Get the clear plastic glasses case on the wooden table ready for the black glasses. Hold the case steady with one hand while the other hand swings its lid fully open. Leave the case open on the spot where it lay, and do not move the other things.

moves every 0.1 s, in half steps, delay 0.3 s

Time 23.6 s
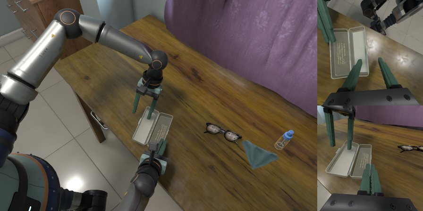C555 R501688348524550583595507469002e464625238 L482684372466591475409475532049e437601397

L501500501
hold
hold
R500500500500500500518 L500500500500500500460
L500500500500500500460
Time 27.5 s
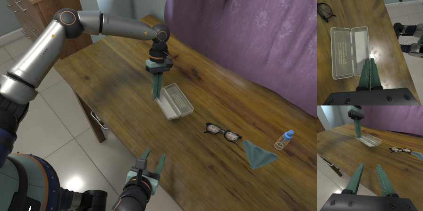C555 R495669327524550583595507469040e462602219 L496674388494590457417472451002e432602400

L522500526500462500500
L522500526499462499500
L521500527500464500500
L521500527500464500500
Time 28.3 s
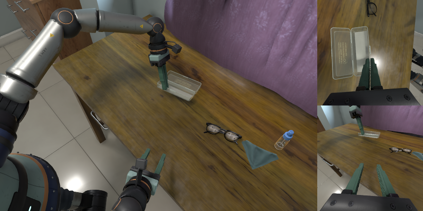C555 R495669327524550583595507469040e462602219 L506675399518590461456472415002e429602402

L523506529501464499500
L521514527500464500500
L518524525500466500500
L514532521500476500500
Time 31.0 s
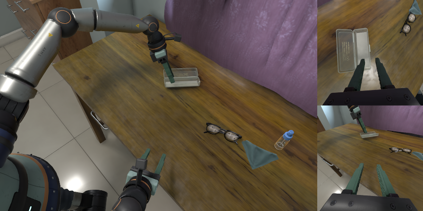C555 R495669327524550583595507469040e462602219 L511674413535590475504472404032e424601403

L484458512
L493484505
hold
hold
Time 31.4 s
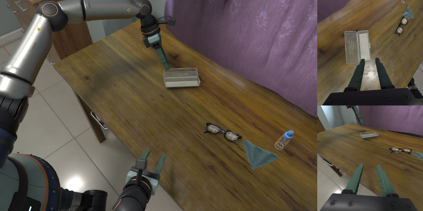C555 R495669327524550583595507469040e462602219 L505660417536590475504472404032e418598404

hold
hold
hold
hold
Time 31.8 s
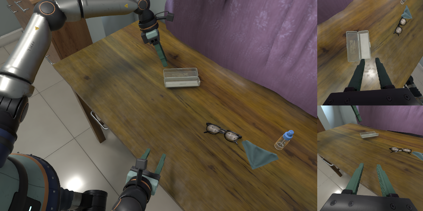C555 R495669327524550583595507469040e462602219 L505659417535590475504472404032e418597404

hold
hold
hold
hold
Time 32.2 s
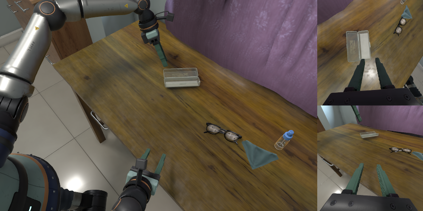C555 R495669327524550583595507469040e462602219 L505659417535590475504472404032e418597404

done
